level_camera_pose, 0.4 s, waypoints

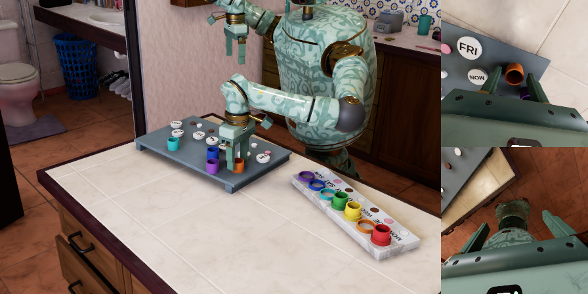R 48 477 1692, 0 100 0, -34 0 94, 110. L 42 638 1194, 0 100 0, -60 0 -80, 52. Base. Camera 701, 0 44 90, 100 1 0
R512619673500600500466500594110 L510659549500600500440500420052 B500500500

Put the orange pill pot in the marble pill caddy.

L511659549500600500440500420033
